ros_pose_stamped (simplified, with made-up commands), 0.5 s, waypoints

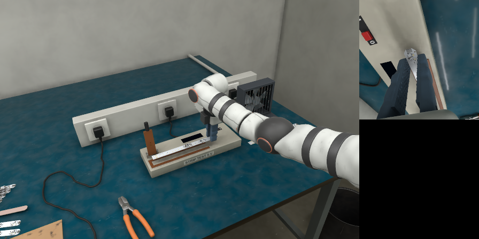R 519 -459 74, 5 -4 -100, -79 61 -7, 17. Camera 232 224 637, 44 -71 -55, -87 -48 -7
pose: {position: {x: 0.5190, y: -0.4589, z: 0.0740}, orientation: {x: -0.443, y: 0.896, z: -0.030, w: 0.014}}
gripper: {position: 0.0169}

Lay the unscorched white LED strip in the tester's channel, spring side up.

pose: {position: {x: 0.5185, y: -0.4588, z: 0.0557}, orientation: {x: -0.443, y: 0.896, z: -0.031, w: 0.014}}
gripper: {position: 0.0098}
